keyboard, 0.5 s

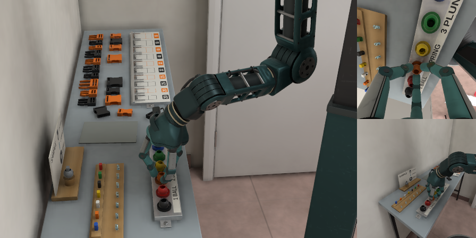R -39 700 924, -14 99 -6, 97 13 -19, 18, tips 0 -17 152, 16 9 152, -15 9 152. Base. Camera 738, 0 51 86, 100 0 0

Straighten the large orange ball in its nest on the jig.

> f1 z7 thumb 0 -7 2 index 8 5 3 middle -8 5 3
